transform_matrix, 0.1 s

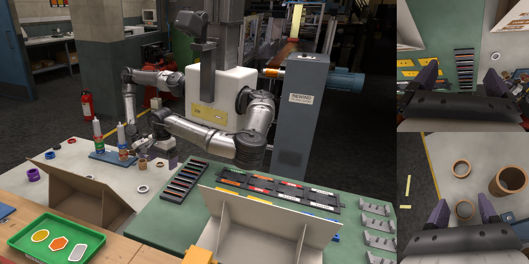R 147 -380 35, -4 71 -71, 100 6 0, 60. L 447 44 309, 0 0 -100, 0 -100 0, 94. Base. Camera 1070 681 865, -72 -54 -44, -61 79 2
right matrix: -0.043 0.998 -0.037 0.147 0.704 0.056 0.708 -0.380 0.709 0.005 -0.705 0.035; gripper: 0.060
left matrix: 1.000 0.001 0.000 0.447 0.001 -1.000 -0.001 0.044 0.000 0.001 -1.000 0.309; gripper: 0.094
base: 0.000 0.000 0.000

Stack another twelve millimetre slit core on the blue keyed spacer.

right matrix: -0.042 0.998 -0.037 0.147 0.705 0.055 0.707 -0.377 0.708 0.004 -0.706 0.025
left matrix: 1.000 0.000 0.000 0.446 0.000 -1.000 -0.002 0.044 0.000 0.002 -1.000 0.309
